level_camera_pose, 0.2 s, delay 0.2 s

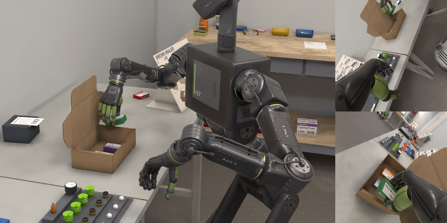R -200 739 1789, -3 100 -1, -24 -1 -97, 39, tips 14 18 124, 21 72 125, 4 72 125, -12 72 122, -28 68 109. L -12 727 1233, -15 98 -11, 66 2 -75, 52, tips 15 -13 124, 21 -81 125, 4 -80 125, -12 -81 121, -28 -83 109. Base. Camera 1704, 0 36 93, 100 -1 0
R450685697497600499476499403039t500500500i500500500m500500500r500500500l500500500 L497682558485598489566502425052t500500500i500500500m500500500r500500500l500500500 B500500500

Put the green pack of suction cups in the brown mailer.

R445691686483599500480497402024t500522495i500487497m500492498r499498499 Ll500501500
